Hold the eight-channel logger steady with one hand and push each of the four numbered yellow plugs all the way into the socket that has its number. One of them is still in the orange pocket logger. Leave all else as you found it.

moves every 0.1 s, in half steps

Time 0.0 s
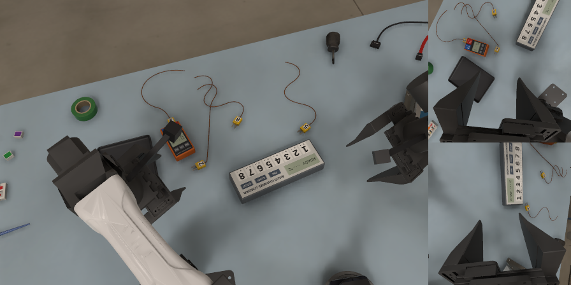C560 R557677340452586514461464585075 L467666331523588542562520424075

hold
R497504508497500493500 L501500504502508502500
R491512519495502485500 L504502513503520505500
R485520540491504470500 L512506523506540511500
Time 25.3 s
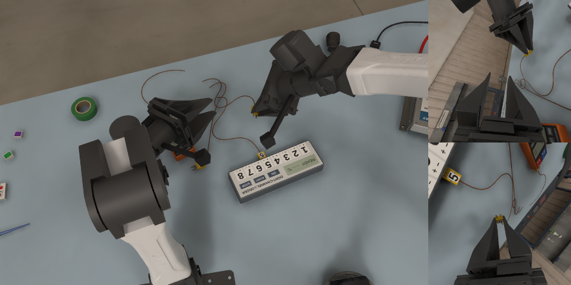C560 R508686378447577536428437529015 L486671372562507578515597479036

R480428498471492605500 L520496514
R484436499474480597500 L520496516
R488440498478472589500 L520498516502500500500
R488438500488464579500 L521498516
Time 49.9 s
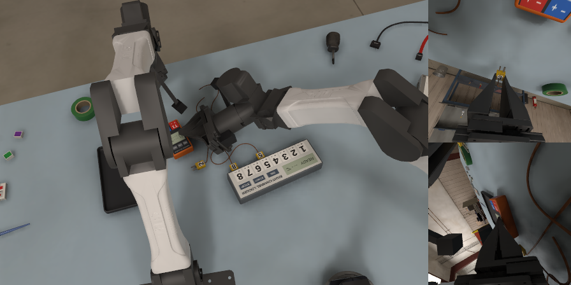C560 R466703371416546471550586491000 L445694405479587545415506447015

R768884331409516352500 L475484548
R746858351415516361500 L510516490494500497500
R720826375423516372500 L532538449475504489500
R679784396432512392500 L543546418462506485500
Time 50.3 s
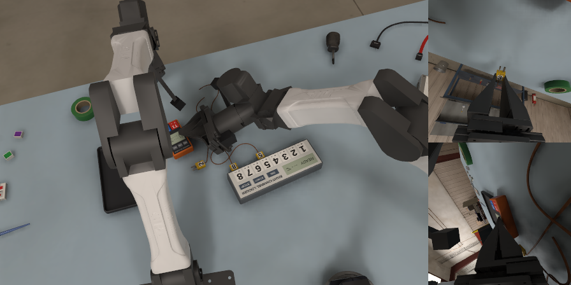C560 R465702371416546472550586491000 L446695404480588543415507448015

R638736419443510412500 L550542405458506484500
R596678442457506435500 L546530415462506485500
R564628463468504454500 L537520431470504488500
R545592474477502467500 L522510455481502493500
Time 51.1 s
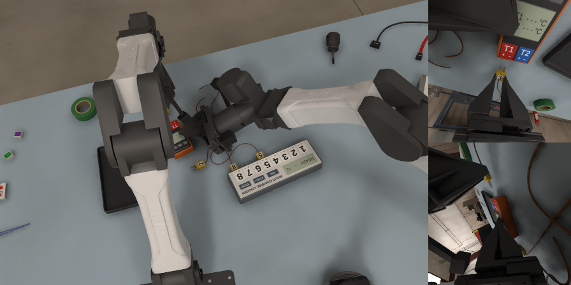C560 R464699372414543472547588492000 L453700390489597523414502450015

hold
hold
hold
hold
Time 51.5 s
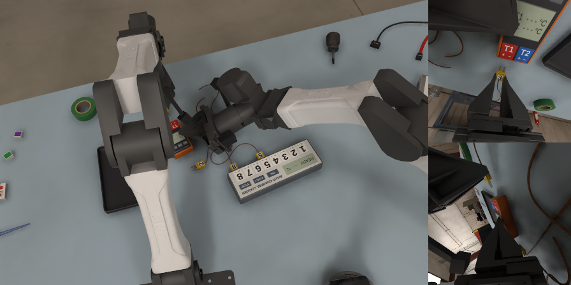C560 R464699372414543472547588492000 L453700390489597523414502450015

hold
R528560483485502479500 L505500493498500498500
R523550484489502484500 L503500494
R518528493494502491500
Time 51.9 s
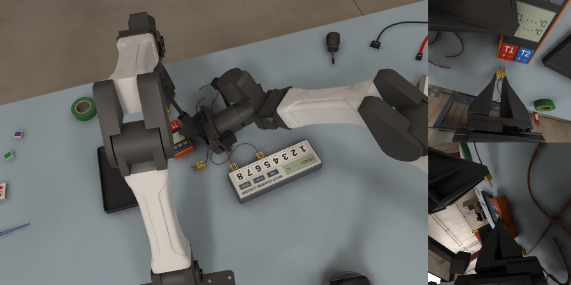C560 R464699372414542472546588492000 L453700390489597523414502450015

R513506498496500497500
R518492499498500498500
R533480500498500498500 L505496495
R557466502493504495500 L508484491502500500500
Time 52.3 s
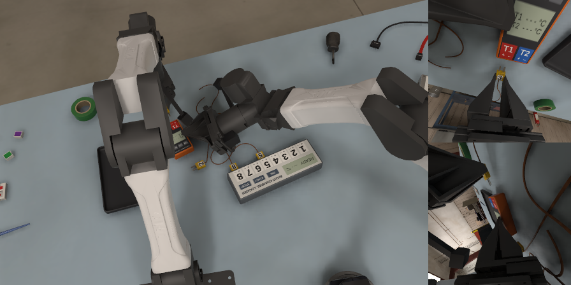C560 R467699372414543472547588492000 L453700390489597523414502450015

R580452506489508492540 L512468488504500501500
R600440508487512492540 L533450484508500501500
R613436506487516492540 L558440482508500501500
R622446500482522489540 L584448472504502499500
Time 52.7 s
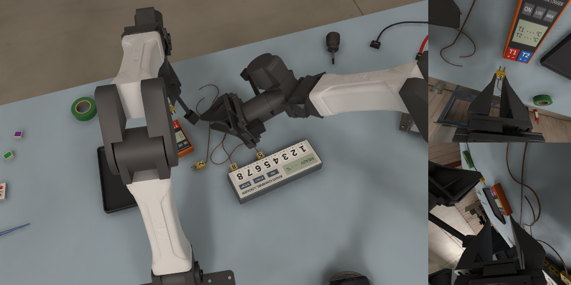C560 R484690374414546476550585483051 L459693388489596527413504450015

R627464492477526484535 L602466464498502498500
R633482483467530478500 L612482455494502497500
R639496474462534475500 L616490452492504497500
R638500468458538474500 L618494452492506499500
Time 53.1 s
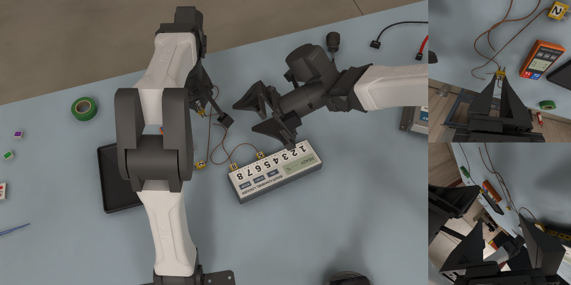C560 R506687371416552482554573459075 L478690381492597524412505452015

R636500466458542476500 L618494452492506499500
R635500461457544478500 L619498458494506501500
R636502455457548478500 L621502463494506501500
R635506449453550477500 L616504464494508501500
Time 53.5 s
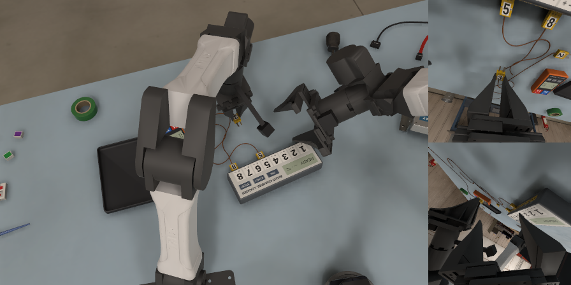C560 R528687365419558489548553430075 L499690375493598521410504456015

R630508444451554477500 L610510467494506501500
R620508444451552479500 L590520474493506503500
R601508449455548482500 L567528479491504504500
R558512460462534483500 L543528485491502504500
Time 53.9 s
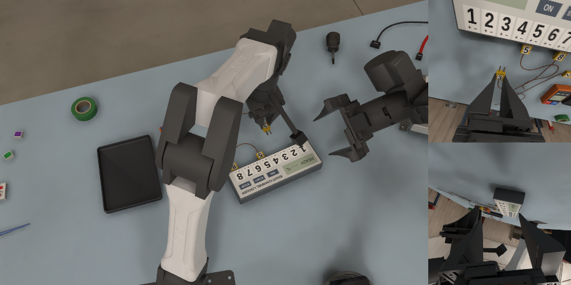C560 R546687357424564495529527408075 L513693371493598518409501459015

R512516468470518484500 L526522490
R482522474478504486500 L513514496495500503500
R463520481484496487500
R460516487489494492500
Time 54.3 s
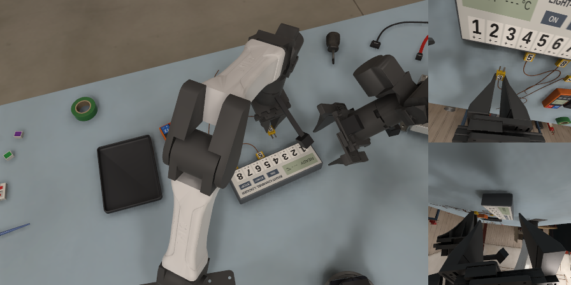C560 R543691352429569488528513405075 L516695370493599516409500459015

R467512492493496495500 L502504500500500502500
R481508494495498495500
L502504500
hold
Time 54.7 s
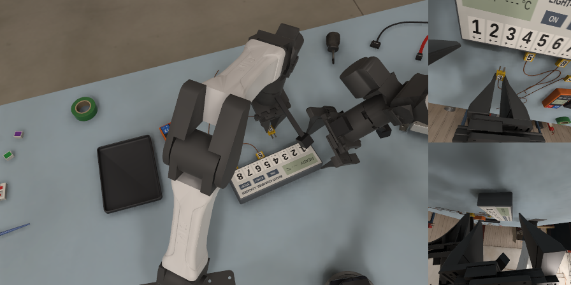C560 R540692351430570485530510405075 L516695370493599516409500459015

hold
R499508506500500500500 L502502498502500500500
R498514510498498500500 L503500494
R495520515500494500500 L501502492504498501500
R492524521 L500504488
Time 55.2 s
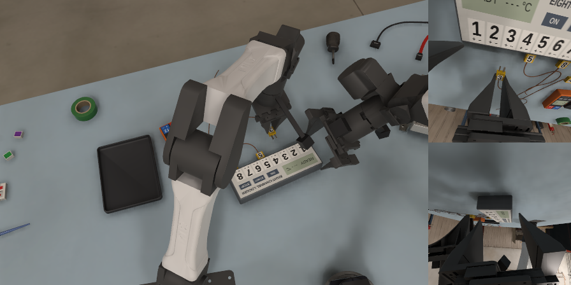C560 R540694352431570484531509405075 L516696369493598516409500459015

R492520523498496500500 L502504488
R493514519494498499500 L504502491504498499500
R492512513487498496500 L505502493
R495514507479498492500 L503502492
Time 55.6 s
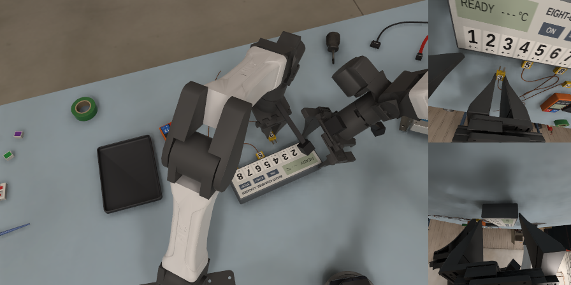C560 R540697355432571481532505406075 L516698367492598516409500458015

R497514504475500491500 L506502491
R497514504475500491500 L506500491
R498508502481500494500 L506498491
R498504500487500496496 L505496493
